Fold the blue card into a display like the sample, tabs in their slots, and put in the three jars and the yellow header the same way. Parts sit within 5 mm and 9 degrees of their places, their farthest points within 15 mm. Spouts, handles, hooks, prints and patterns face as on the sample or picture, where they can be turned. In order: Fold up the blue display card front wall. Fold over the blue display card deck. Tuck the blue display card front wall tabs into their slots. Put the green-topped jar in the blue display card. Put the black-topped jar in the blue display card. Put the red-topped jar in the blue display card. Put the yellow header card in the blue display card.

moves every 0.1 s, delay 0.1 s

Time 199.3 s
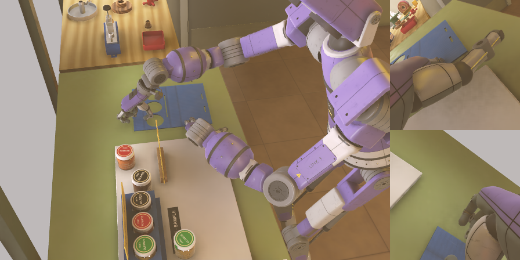C547 R450766510513599502402513486030t516516607i516578607m506544575r490540566e535716547 L505775491498600507514507401074t609440558i526358599m505344599r484358600e563734417

L502512499i501498498m499506507
Li501498497m499509510r498512511
L502512499492500496500m499511512
Li501498497m499513513
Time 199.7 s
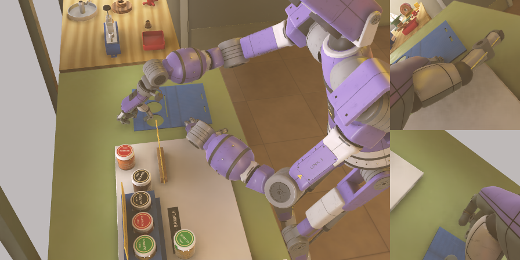C547 R450767509513599502402513486030t516516607i516578607m506544575r490540566e535717546 L505776490496600509514509401075t609440558i526356597m504345600r484357600e563734416

Lm499514513
R499501501 Li501497496m499515514
R498501502 Lm500514513
Lm500512512
Lm500511511
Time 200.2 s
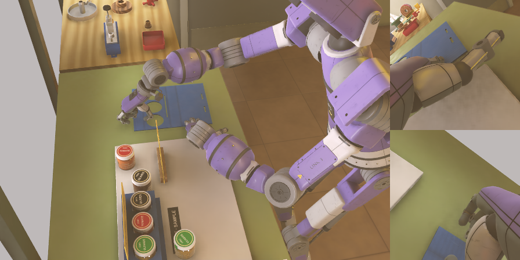C547 R450767510513599502402513486030t516516607i516578607m506544575r490540566e535717546 L505776491496600509514510401074t609440558i527356597m504347602r484359602e563734416

Lm501510511
hold
Li499507508r500513511
R499501500 Li498508509m501510510
Li498508508m501507507
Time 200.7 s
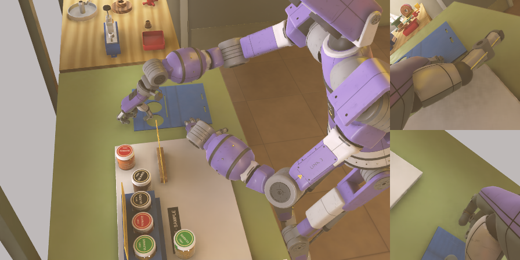C547 R450767510513599502402513486030t516516607i516578607m506544575r490540566e535717546 L505776491496600509514510401074t609440558i527356596m504346602r484359602e563734416

Li497510510m501505505
Li497513512m502504503
Li496514512m502503503
hold
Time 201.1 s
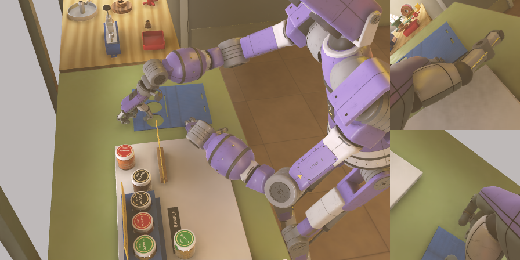C547 R450767510513599502402513486030t516516607i516578607m506544575r490540566e535717546 L505775491496599510514510402072t609440558i526360601m504347602r484360603e563734416

Lm501502502r500512510
Lm501501501
Lm501500501
Lm501499500
Lm501499500
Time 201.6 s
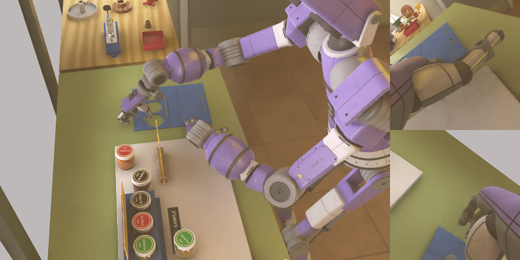C547 R450767510513599502402513486030t516516607i516578607m506544575r490540566e535717546 L505775491497599510514510402072t609440558i525361602m505347602r484360603e563734416

hold
R499503501 Lm499495493
R501508501 L501516495
R502510501 L501517494m498495493
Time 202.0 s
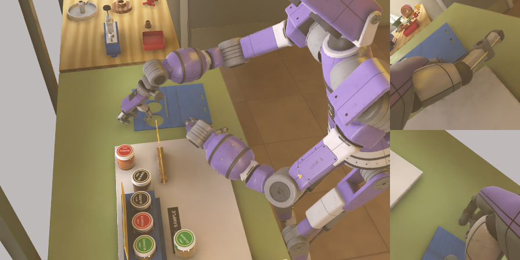C547 R450767510513599502402513486030t516516607i516578607m506544575r490540566e535717546 L505775491497599510514510401073t609440558i525361602m505345600r483360603e563734416

R502509501 L502518494492500496500m500498497
R503506501 Lm500501501
R506503502
R508502502
